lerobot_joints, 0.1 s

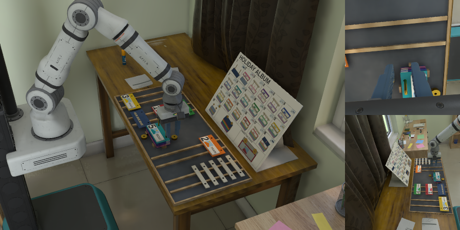R joints 34 25 110 0 45 -124, 466 -272 104, 0 1 -100, -100 1 0, 26. Torso joints 396. Camera -32 -1389 1112, 32 73 -60, 92 -40 1
{"j1.pos": 34.0, "j2.pos": 24.8, "j3.pos": 110.4, "j4.pos": 0.4, "j5.pos": 45.1, "j6.pos": -123.8, "grip.pos": 23, "t1.pos": 395.8}

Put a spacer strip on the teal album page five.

{"j1.pos": 38.0, "j2.pos": 30.4, "j3.pos": 103.0, "j4.pos": 0.1, "j5.pos": 46.7, "j6.pos": -127.6, "grip.pos": 20, "t1.pos": 395.8}
